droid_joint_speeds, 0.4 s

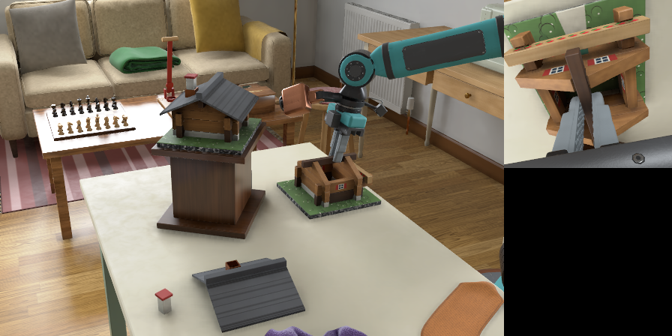R joints 26 -11 119 8 63 -43, 522 -196 108, 20 4 -98, -23 97 0, 11. Base. Camera 945 1125 713, -14 -89 -42, -99 16 0

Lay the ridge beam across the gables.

[0.00, 0.00, 0.00, 0.00, 0.00, 0.00, 0.71, 0.000, 0.000, 0.000]
